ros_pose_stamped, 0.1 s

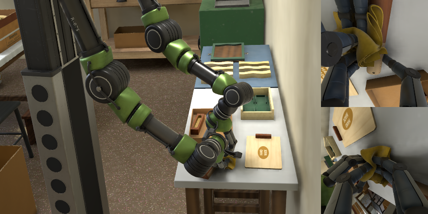R 476 -25 27, 8 69 -72, -13 -71 -69, 0, tips 0 -12 145, 12 3 145, -12 3 145. L 449 33 16, 1 0 -100, -98 17 -1, 29, tips 0 24 144, 12 -22 146, -12 -22 146. Base. Camera 742 -1304 826, -32 85 -42, 95 31 -7
right_pose: {position: {x: 0.4760, y: -0.0252, z: 0.0275}, orientation: {x: -0.925, y: 0.075, z: -0.012, w: 0.372}}
right_gripper: {position: 0.0000}
right_thumb: {thumb_x: 0.0000, thumb_y: -0.0116, thumb_z: 0.1447}
right_index: {index_x: 0.0115, index_y: 0.0028, index_z: 0.1455}
right_middle: {middle_x: -0.0115, middle_y: 0.0028, middle_z: 0.1449}
left_pose: {position: {x: 0.4495, y: 0.0328, z: 0.0156}, orientation: {x: -0.643, y: 0.766, z: -0.005, w: 0.004}}
left_gripper: {position: 0.0288}
left_thumb: {thumb_x: 0.0000, thumb_y: 0.0241, thumb_z: 0.1439}
left_index: {index_x: 0.0115, index_y: -0.0220, index_z: 0.1458}
left_middle: {middle_x: -0.0115, middle_y: -0.0216, middle_z: 0.1458}
base: {forward: 0.0000, left: 0.0000, turn_left: 0.000}

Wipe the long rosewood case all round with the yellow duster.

right_pose: {position: {x: 0.4720, y: -0.0406, z: 0.0257}, orientation: {x: -0.923, y: 0.077, z: -0.013, w: 0.376}}
right_thumb: {thumb_x: 0.0000, thumb_y: 0.0172, thumb_z: 0.1278}
right_index: {index_x: 0.0115, index_y: -0.0183, index_z: 0.1329}
right_middle: {middle_x: -0.0115, middle_y: -0.0173, middle_z: 0.1336}
left_pose: {position: {x: 0.4487, y: 0.0331, z: 0.0123}, orientation: {x: -0.642, y: 0.767, z: -0.004, w: 0.004}}
left_gripper: {position: 0.0139}
left_thumb: {thumb_x: 0.0000, thumb_y: -0.0044, thumb_z: 0.1313}
left_index: {index_x: 0.0115, index_y: 0.0013, index_z: 0.1370}
left_middle: {middle_x: -0.0115, middle_y: 0.0011, middle_z: 0.1370}
base: {forward: -0.0001, left: 0.0000, turn_left: 0.000}
